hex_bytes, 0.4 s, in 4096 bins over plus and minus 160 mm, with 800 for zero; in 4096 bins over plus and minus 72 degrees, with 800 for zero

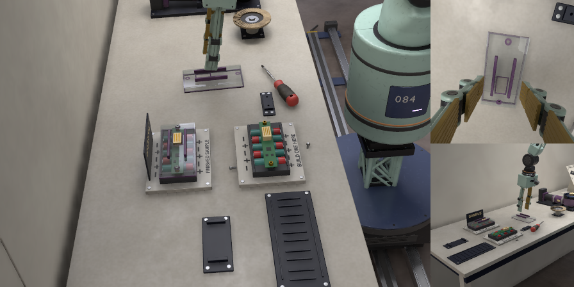R -65 844 1270, -17 99 -3, 8 -1 -100, 66. Camera 933, -4 68 73, 100 6 0

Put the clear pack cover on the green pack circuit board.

8308008CB8008008009FC
